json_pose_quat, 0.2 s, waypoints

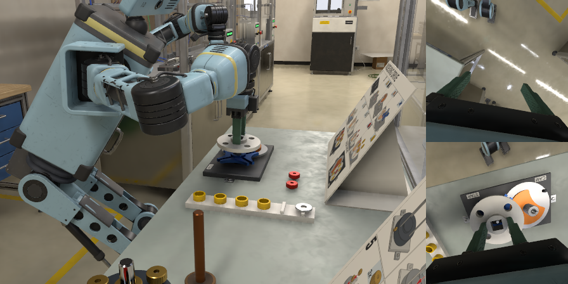R 431 -289 90, -2 7 -100, 33 94 6, 43. L 406 261 176, 0 1 -100, 0 100 1, 110. Base. Camera 310 -1318 422, 5 95 -32, 100 -5 -1
{"right": {"position": [0.431, -0.289, 0.090], "rotation": [0.017, -0.167, -0.985, -0.032], "gripper": 0.043}, "left": {"position": [0.406, 0.261, 0.176], "rotation": [0.000, 0.001, -1.000, -0.004], "gripper": 0.110}, "base": [0.000, 0.000, 0.000]}

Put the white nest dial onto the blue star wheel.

{"right": {"position": [0.432, -0.289, 0.084], "rotation": [0.021, -0.167, -0.985, -0.037], "gripper": 0.032}}
